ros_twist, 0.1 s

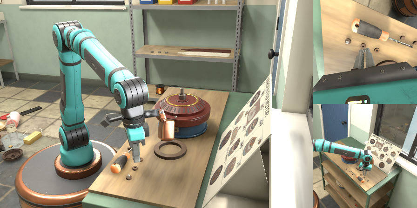R 573 -525 55, 0 0 -100, -44 90 0, 8. Base. Camera 832 -1323 620, -21 89 -41, 98 21 -4

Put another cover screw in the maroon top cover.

twist: {linear: {x: 0.010, y: 0.131, z: 0.059}, angular: {x: 0.00, y: 0.00, z: 0.70}}
gripper: {position: 0.006}
cmd_vel: {linear: {x: 0.000, y: 0.000}, angular: {z: 0.00}}
